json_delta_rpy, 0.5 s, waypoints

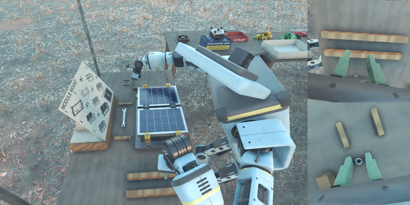R 698 -494 815, 33 1 -94, 4 -100 1, 27. L 365 331 989, 1 0 -100, 100 1 1, 34. Base. Camera 405 607 1643, 8 -72 -69, -99 -10 0

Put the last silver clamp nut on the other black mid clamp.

{"right": {"position": {"x": -0.2, "y": 0.3, "z": 0.0}, "grip": 0.00}, "left": {"position": {"x": -0.2, "y": 0.1, "z": -0.1}, "rotation": {"roll": 0.1, "pitch": 0.0, "yaw": 0.1}}, "base": {"forward": 0.1, "left": -0.2, "turn_left": 0.0}}
